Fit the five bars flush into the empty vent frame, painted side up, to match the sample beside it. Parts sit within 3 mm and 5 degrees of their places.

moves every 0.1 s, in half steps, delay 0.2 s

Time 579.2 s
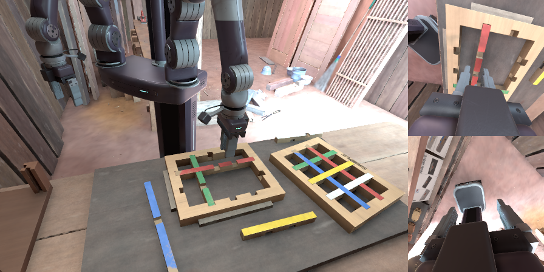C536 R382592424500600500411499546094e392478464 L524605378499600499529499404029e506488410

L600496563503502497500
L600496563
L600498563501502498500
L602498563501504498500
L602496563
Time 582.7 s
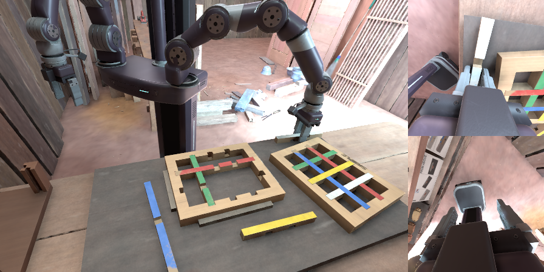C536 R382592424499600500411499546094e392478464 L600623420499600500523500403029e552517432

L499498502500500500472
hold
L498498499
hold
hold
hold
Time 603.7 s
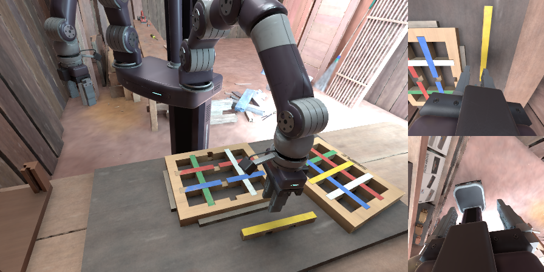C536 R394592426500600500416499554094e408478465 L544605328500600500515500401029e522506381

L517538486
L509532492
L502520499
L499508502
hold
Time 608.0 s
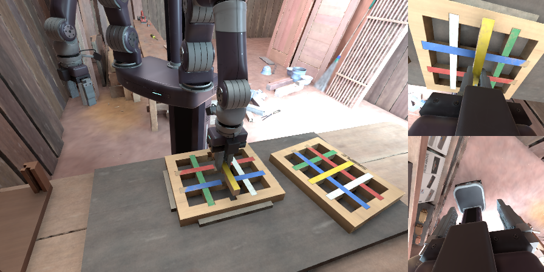C536 R394592426500600500416499554094e408478465 L517610364498600504404499470017e509492396

hold
L499498502
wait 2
L499502502
L499504502500502500500
L501506502
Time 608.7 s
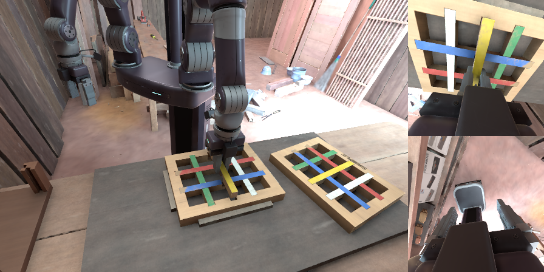C536 R394592426500600500416499554094e408478465 L517612365498600504405499470017e509493394

L501506502
L501504498
L501500496
L501500498499500498500
L499502502495500496500
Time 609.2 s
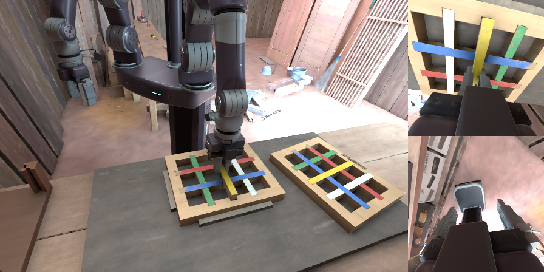C536 R394592426500600500416499554094e408478465 L517615364498600504404499471017e510495393

L499504502
L499506502
L498508501498500501500
L496508501496500501500
L498506499498500501500
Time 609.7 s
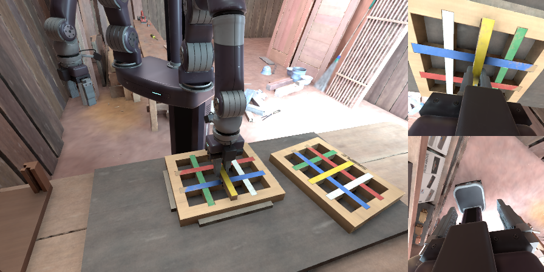C536 R394592426500600500416499554094e408478465 L517616364499600503404500471017e510496392

L498506499
L498508501
L498510501
L498510499
L498508499
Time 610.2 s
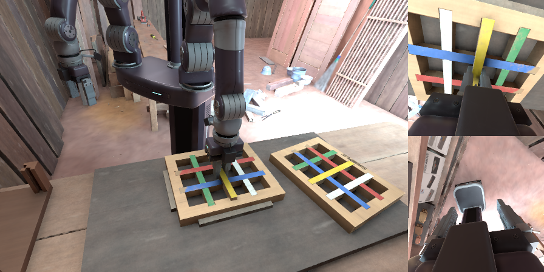C536 R394592426500600500416499554094e408478465 L517618364499600500404499471017e510497391

L498508499
L498508499
L498502501
L498498501
hold
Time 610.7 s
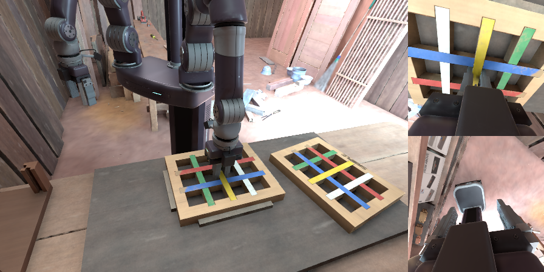C536 R394592426500600500416499554094e408478465 L517621364499600500404499471017e511499390

hold
L498498501500500500511
hold
hold
hold
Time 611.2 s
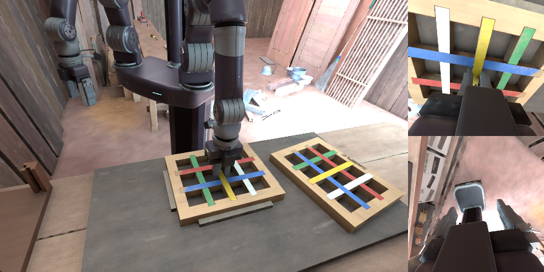C536 R394592426499600500416499554094e408478465 L517621364499600500404499471019e511499390

L499492502
L499472502
L499446502500500500516
L499416502
L499396504500500500526
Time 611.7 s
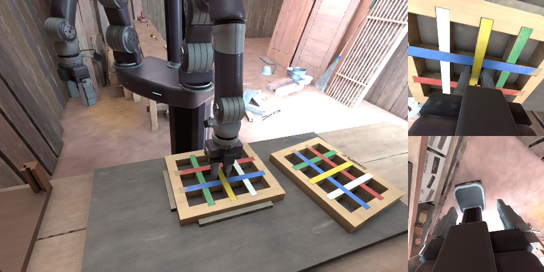C536 R394592426499600501416499554094e408478465 L517618364499600501404499471028e510497391

L499398504
L501414504500500500504
L501438502
L500460500
L500480500
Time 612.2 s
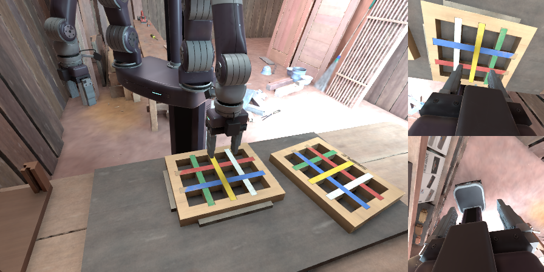C536 R394592426500600501416499554094e408478465 L517594364499600499404499471060e506483407

L499494502
hold
hold
hold
hold
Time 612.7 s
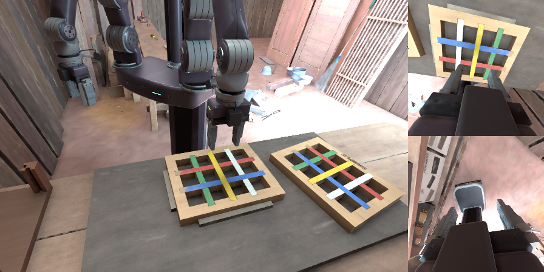C536 R394592426500600500416499554094e408478465 L517589364499600500404499471060e505481410

hold
hold
hold
hold
hold
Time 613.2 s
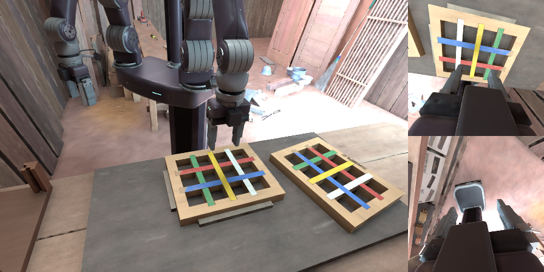C536 R394592426500600500416499554094e408478465 L517589364499600500404499471060e505481410

done
